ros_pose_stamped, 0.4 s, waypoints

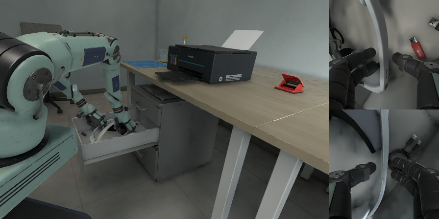R 742 -158 66, 21 -17 -96, -18 -97 14, 32, tips 0 -28 176, 15 26 178, -15 26 178. L 778 44 66, 16 -52 -84, 14 85 -50, 32, tips 0 28 177, 15 -26 178, -15 -27 178. Camera -209 -575 673, 91 18 -38, 22 -97 7
right_pose: {position: {x: 0.7422, y: -0.1584, z: 0.0664}, orientation: {x: 0.987, y: -0.084, z: 0.114, w: 0.079}}
right_gripper: {position: 0.0317}
right_thumb: {thumb_x: 0.0000, thumb_y: -0.0280, thumb_z: 0.1764}
right_index: {index_x: 0.0152, index_y: 0.0265, index_z: 0.1780}
right_middle: {middle_x: -0.0152, middle_y: 0.0260, middle_z: 0.1778}
left_pose: {position: {x: 0.7776, y: 0.0445, z: 0.0661}, orientation: {x: 0.045, y: 0.958, z: -0.266, w: 0.098}}
left_gripper: {position: 0.0323}
left_thumb: {thumb_x: 0.0000, thumb_y: 0.0283, thumb_z: 0.1766}
left_index: {index_x: 0.0152, index_y: -0.0262, index_z: 0.1779}
left_middle: {middle_x: -0.0152, middle_y: -0.0269, middle_z: 0.1782}

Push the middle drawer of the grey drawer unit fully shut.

right_pose: {position: {x: 0.7343, y: -0.1519, z: 0.1007}, orientation: {x: 0.987, y: -0.084, z: 0.114, w: 0.079}}
right_gripper: {position: 0.0314}
right_thumb: {thumb_x: 0.0000, thumb_y: -0.0281, thumb_z: 0.1761}
right_index: {index_x: 0.0152, index_y: 0.0266, index_z: 0.1779}
right_middle: {middle_x: -0.0152, middle_y: 0.0258, middle_z: 0.1777}
left_pose: {position: {x: 0.7723, y: 0.0626, z: 0.0953}, orientation: {x: 0.045, y: 0.958, z: -0.266, w: 0.098}}
left_gripper: {position: 0.0328}
left_thumb: {thumb_x: 0.0000, thumb_y: 0.0283, thumb_z: 0.1767}
left_index: {index_x: 0.0152, index_y: -0.0258, index_z: 0.1779}
left_middle: {middle_x: -0.0152, middle_y: -0.0273, middle_z: 0.1781}
